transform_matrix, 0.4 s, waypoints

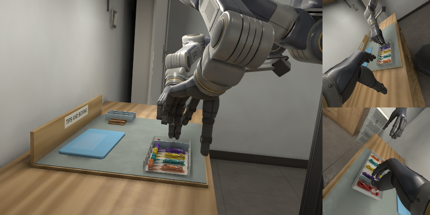R 397 132 64, 1 13 -99, 0 99 13, 9, tips 15 35 125, 24 59 126, 6 59 125, -10 40 65, -22 39 59. L 349 393 145, 8 -18 -98, -40 89 -20, 96, tips 15 12 123, 21 -106 124, 4 -106 125, -13 -107 122, -28 -104 102. Base. Camera 359 977 313, 9 -97 -21, -99 -11 8
right matrix: -1.000 -0.004 0.014 0.397 -0.002 0.991 0.131 0.132 -0.014 0.131 -0.991 0.064; gripper: 0.009; thumb: 0.015 0.035 0.125; index: 0.024 0.059 0.126; middle: 0.006 0.059 0.125; ring: -0.010 0.040 0.065; little: -0.022 0.039 0.059
left matrix: -0.912 -0.401 0.083 0.349 -0.409 0.894 -0.184 0.393 0.000 -0.202 -0.979 0.145; gripper: 0.096; thumb: 0.015 0.012 0.123; index: 0.021 -0.106 0.124; middle: 0.004 -0.106 0.125; ring: -0.013 -0.107 0.122; little: -0.028 -0.104 0.102
base: 0.000 0.000 0.000

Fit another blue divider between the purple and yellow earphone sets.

right matrix: -1.000 -0.004 0.012 0.403 -0.002 0.991 0.130 0.124 -0.013 0.130 -0.991 0.066; gripper: 0.011; thumb: 0.015 0.033 0.125; index: 0.024 0.061 0.126; middle: 0.006 0.061 0.126; ring: -0.010 0.041 0.066; little: -0.021 0.039 0.060
left matrix: -0.912 -0.401 0.082 0.349 -0.410 0.894 -0.184 0.394 0.000 -0.201 -0.980 0.145
